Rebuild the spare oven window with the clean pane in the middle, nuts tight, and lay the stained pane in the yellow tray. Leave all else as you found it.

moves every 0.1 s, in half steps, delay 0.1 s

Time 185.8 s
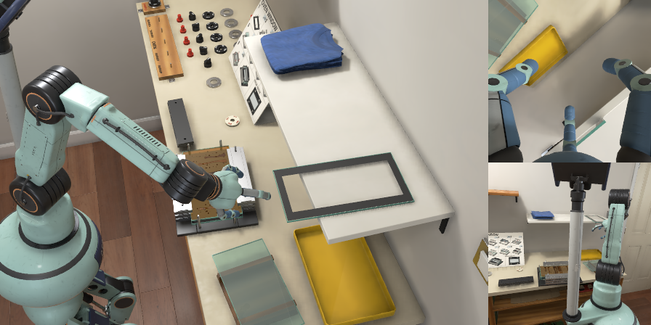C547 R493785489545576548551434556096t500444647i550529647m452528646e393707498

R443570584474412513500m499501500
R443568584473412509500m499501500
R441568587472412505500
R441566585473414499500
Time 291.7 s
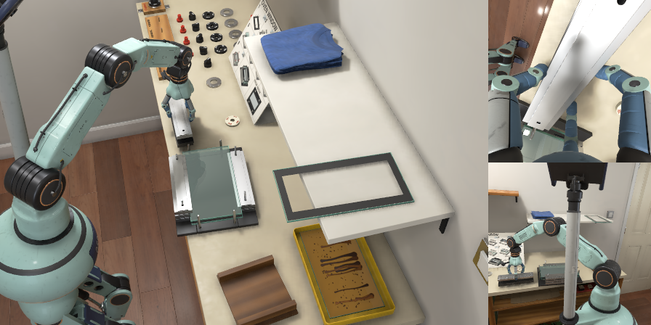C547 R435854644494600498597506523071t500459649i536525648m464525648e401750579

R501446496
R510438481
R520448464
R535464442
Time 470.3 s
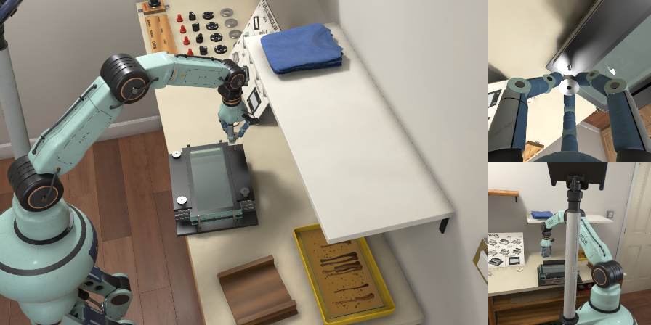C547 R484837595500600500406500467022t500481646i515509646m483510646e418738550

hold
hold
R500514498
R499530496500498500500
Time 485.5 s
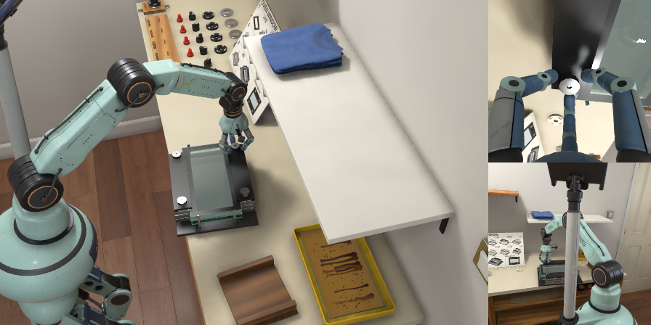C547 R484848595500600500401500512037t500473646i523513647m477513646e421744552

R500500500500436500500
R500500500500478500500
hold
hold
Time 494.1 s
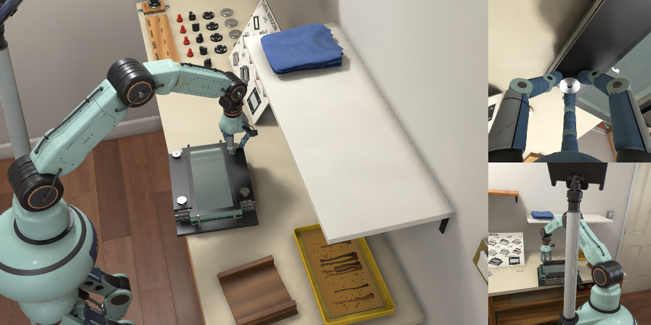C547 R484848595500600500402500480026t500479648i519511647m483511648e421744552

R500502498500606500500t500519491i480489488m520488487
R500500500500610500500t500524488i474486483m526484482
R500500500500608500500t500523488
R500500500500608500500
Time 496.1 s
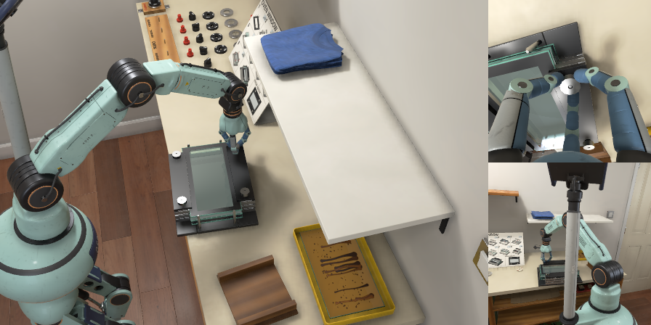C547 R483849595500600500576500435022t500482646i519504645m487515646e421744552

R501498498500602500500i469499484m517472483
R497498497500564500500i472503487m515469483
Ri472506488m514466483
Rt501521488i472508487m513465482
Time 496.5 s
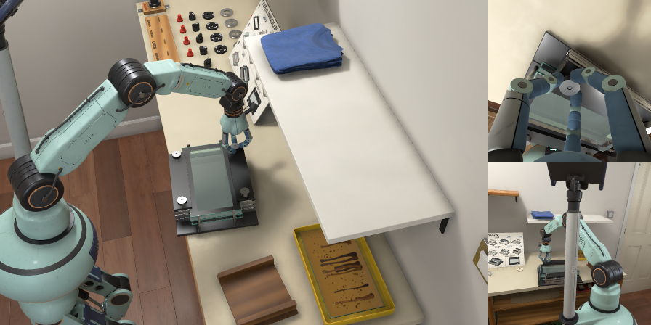C547 R484849596500600500522500402021t500482646i517500644m490518645e421744552

R497498497500502500500
Rt501517491i479505491m512472487
Rt500506498i494500498m506492497
Rt500499500i501500500m499500500
R495498497t500497500i503502500m497501500
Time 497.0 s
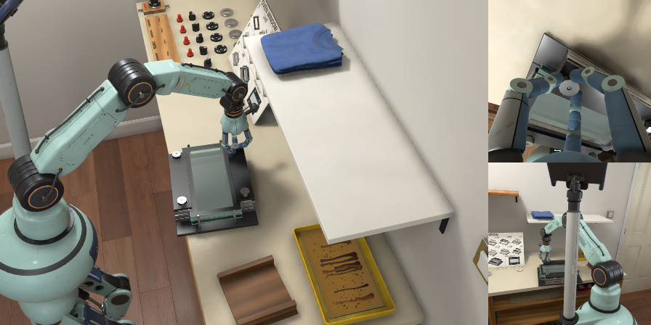C547 R484849595500600500517500402023t500481647i517499644m490519645e421744552

Rt500496499i503504500m494502500
Rt500492499i506508501m490501500
Rt500494500i507510502m490497501
Ri503513502m492495501
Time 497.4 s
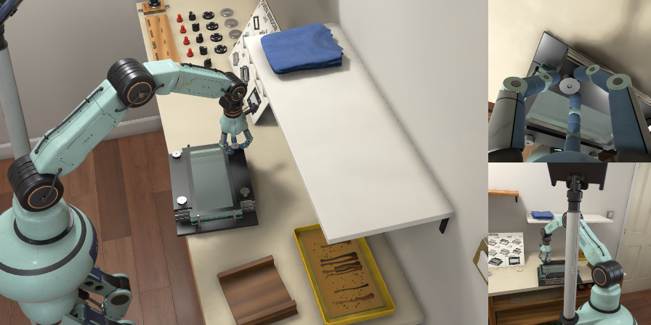C547 R484849595500600500517500401035t500474646i523504645m483520645e421744552

Ri500508501m496495501
hold
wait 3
R500502500
hold
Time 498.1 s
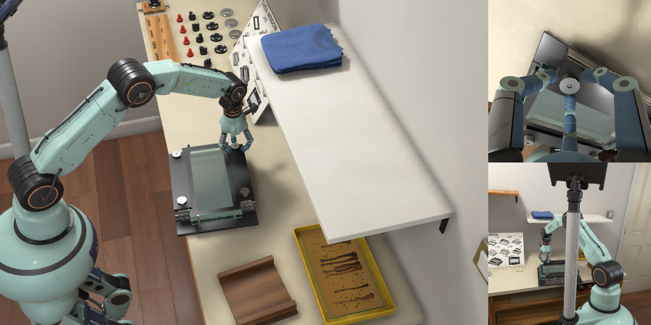C547 R484849595500600500517500402040t500472646i524514646m477514647e421744552

hold
hold
R492480494498500499500t500488500i510506500m489506500
R484460486496500499500t500476500i521512500m478512500
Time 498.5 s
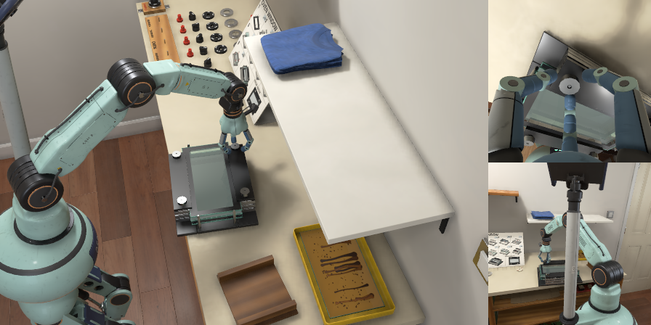C547 R484849595500600500517500402040t500472646i524514646m477514647e421744552

R466458472491500498500t500477500m479511500
R449468455485500498500
R431478441481500499500t500495500
R419488432477502498500
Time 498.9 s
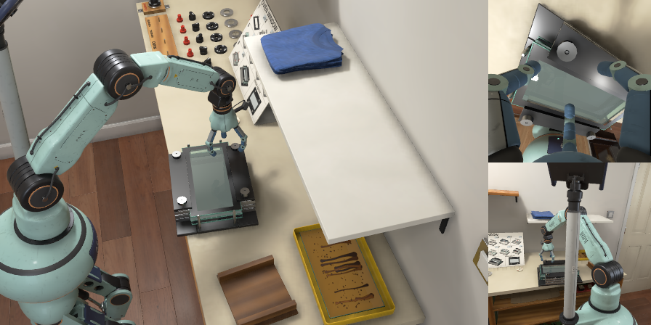C547 R477841589502600493517493402086t500448647i543525646m456525647e415734549

R413494425474502496500
R410496424474500496500
R410496424475500498500
R412494423475502498500
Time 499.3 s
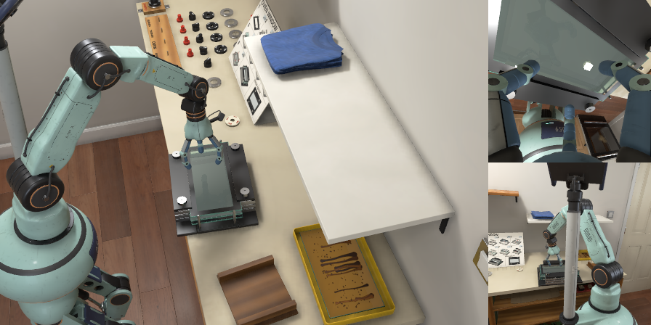C547 R456839571505597475516474405089t500447647i545526646m454526647e404722545

R412496423474502496500
R415496427475502498500
R426496438477500500500
R439496447481500499500
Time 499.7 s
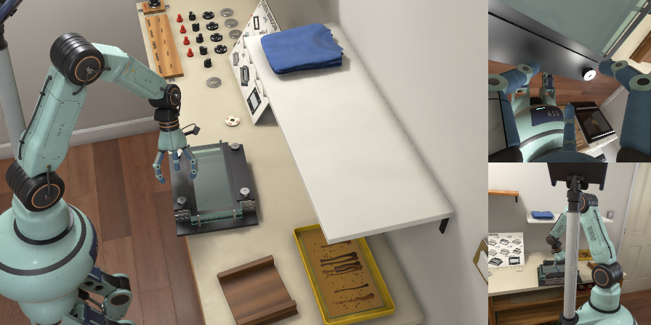C547 R437837554507591458515457411089t500447647i545526646m454526647e394715540

R460498465487502499500
R474500478492502500500
hold
R498500499
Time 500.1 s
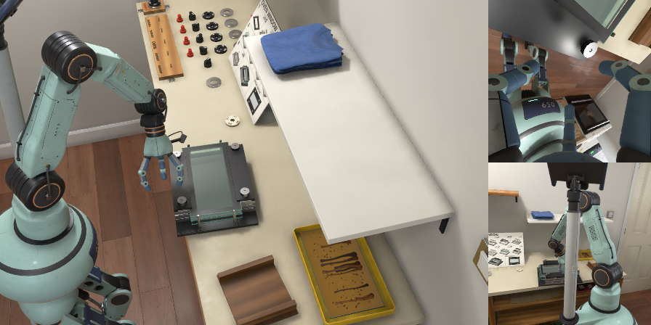C547 R430837547508587451514450414089t500447647i545526646m454526647e390712539

hold
hold
R502518500
R504536501
R507538502
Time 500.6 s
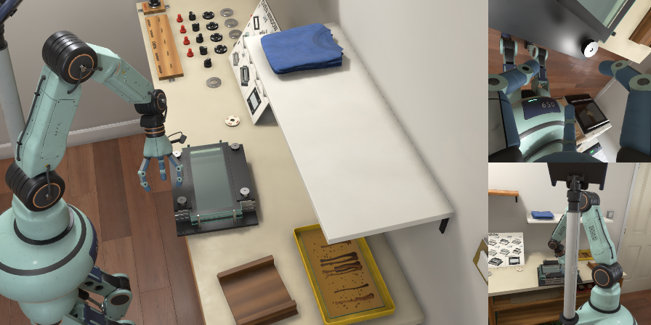C547 R430838547508587451514450414089t500447647i545526646m454526647e391713540

R509532502
R513522501
R515512502500500500500
R519504501
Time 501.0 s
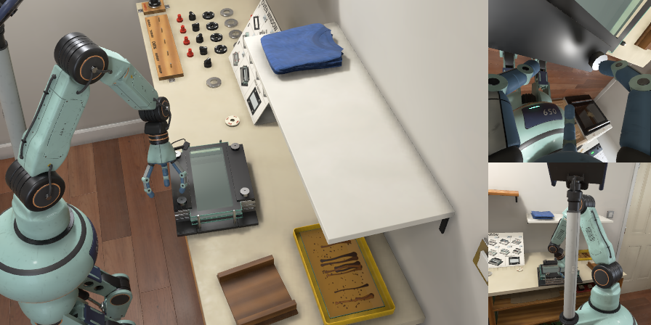C547 R432845547508587451514450415089t500447647i545526646m454526647e396717544

R521500503
R526500506
R535500508t500501500
R548500508
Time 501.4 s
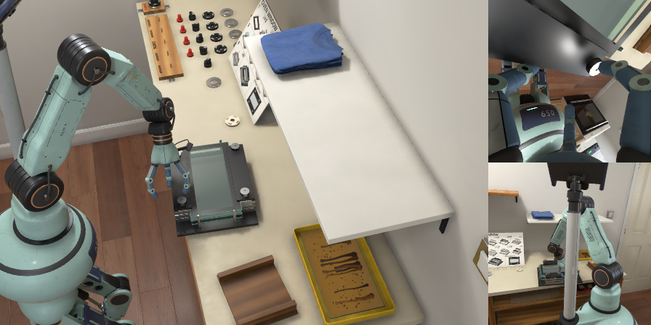C547 R434846547507586450516450415090t500446647i545526646m454526647e398719544

R558500510
R560500509t500502500
R554500511
R554500511
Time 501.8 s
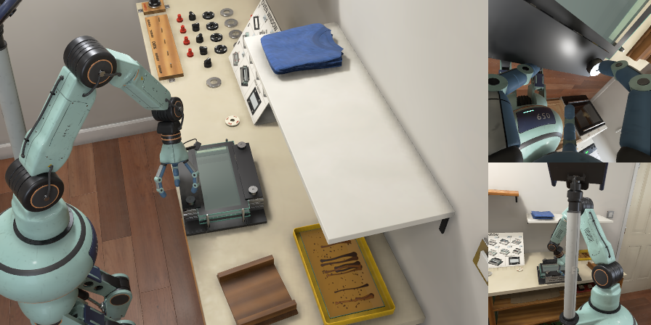C547 R441846548507586450518450415089t500447647i545526646m454526647e401721545

R559498512
R559498512
R559498512t500499500
R557498512
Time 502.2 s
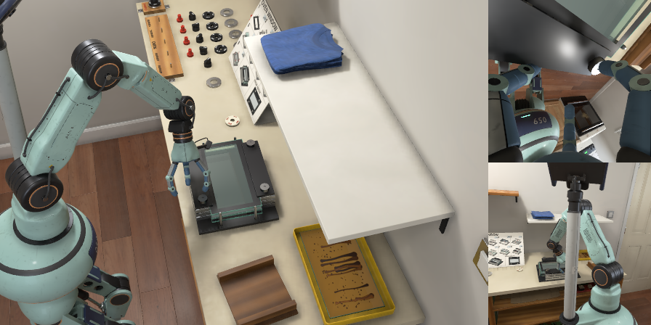C547 R450846549507586450518449416088t500448647i545526646m454526647e405724546

R557498512
R559498512t500498500
R559500512
R559498512t500498499
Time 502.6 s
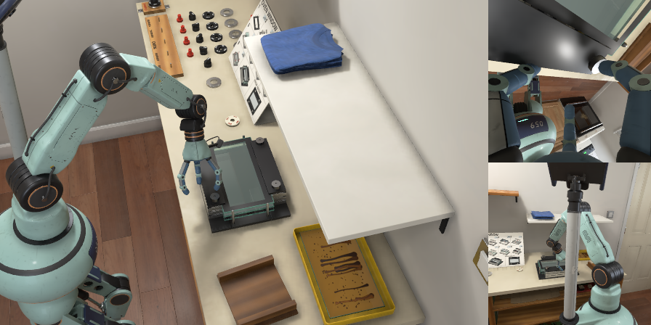C547 R459846550507586450518449416089t500448647i545526646m454526647e409727546

R557498512
R557498512
R559498512t500497500
R559498512
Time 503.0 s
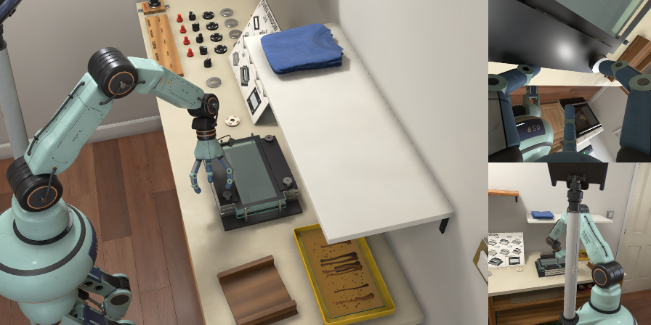C547 R467846551507586450518449416089t500448646i545526646m454526647e413731547

R557498512
R557498512
R559498512
R559498512
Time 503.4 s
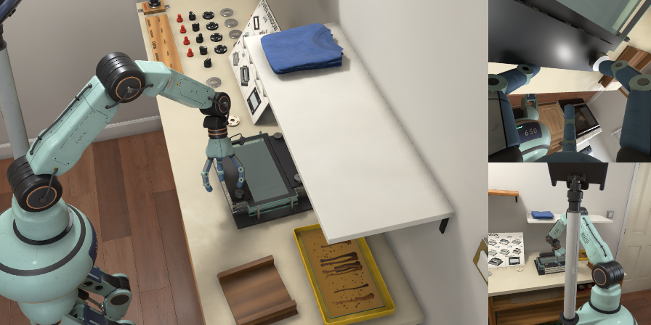C547 R476846553507586450518449416089t500447646i545526646m454526647e417736548

R559500512t500497500
R555500513
R553498513
R546498511
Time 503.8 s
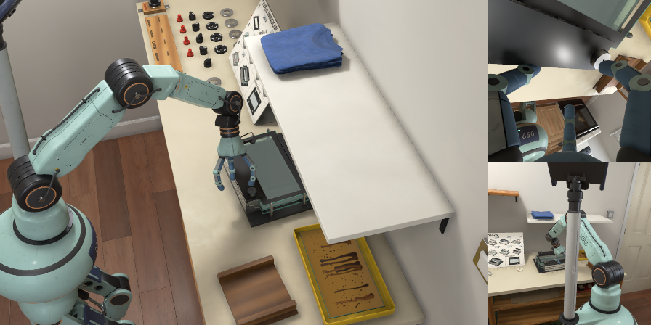C547 R485846554507586450518450415089t500448646i545526646m454526647e421741548

R539498509t500496500
R527498508
Rt500496500
Rt500495500
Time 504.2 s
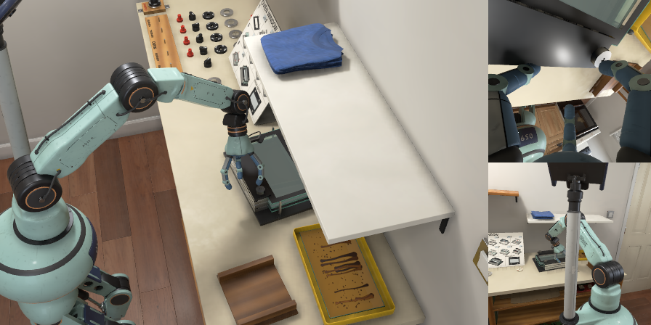C547 R490846554507586450518449416089t500448647i545526646m454526647e424745549

hold
R514498507t500490500i505503501m495503500
R503498505t500483500i510506501m491505500
R493494504t500481499
R485484504t500482498
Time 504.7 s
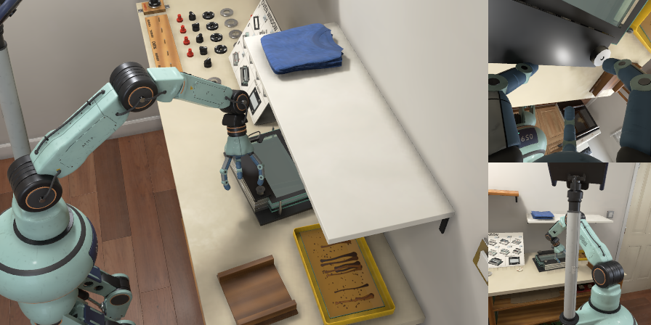C547 R490846554508586450517450415102t500442648i552530647m448530647e423744548

R482472501t500488497
R476460488504504499500i500500499
R472452472506502500500t500506501
R461450454511502501500t500509502
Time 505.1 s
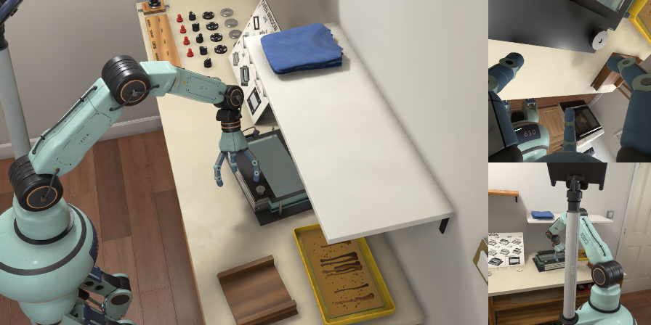C547 R485839553508587452514451414116t500427645i554531647m445531647e419737546

R450454441515500502500t500508502
R440456429517500504500t500505500
R435458422520500505500t500502500
R435460422519502503500
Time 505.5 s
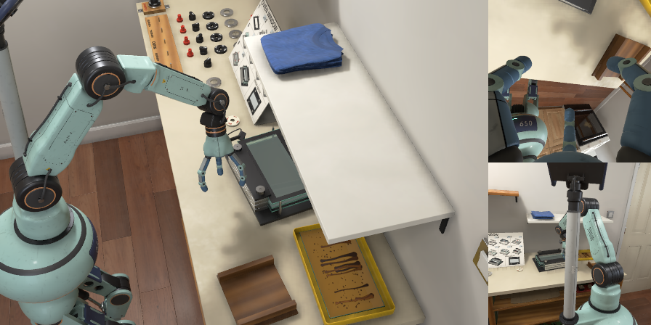C547 R475830541507592461515460410110t500436647i554531646m445531647e408721535

R435460422519502503500
R435460424518500506500
R440464429516500504500
R455470443513500503500
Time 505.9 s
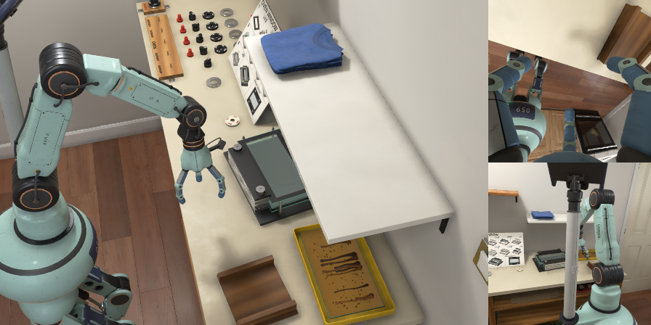C547 R459821523505597476516476404110t500437647i554531646m445531647e391708521

R467478459511500503500
R482490480
R494496493
hold
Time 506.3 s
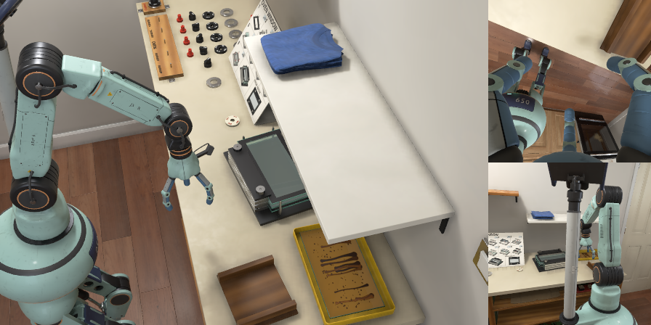C547 R453817516504598483516483403110t500437647i554531646m445531647e381704516

hold
hold
hold
hold
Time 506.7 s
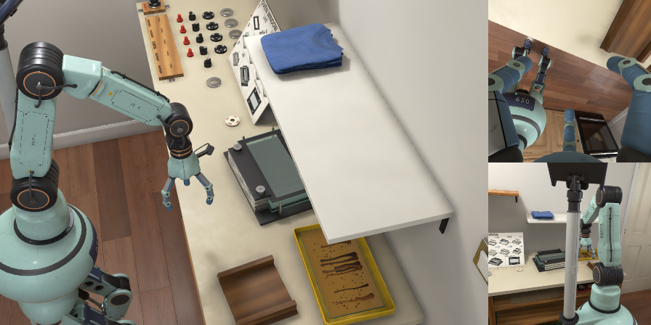C547 R453817516503598483516482403110t500437647i554531646m445531647e381704516

hold
hold
hold
hold
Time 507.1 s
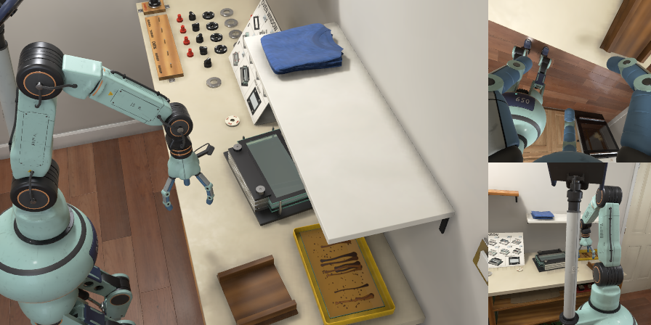C547 R453817516503598483516482403110t500437647i554531646m445531647e381704516

done
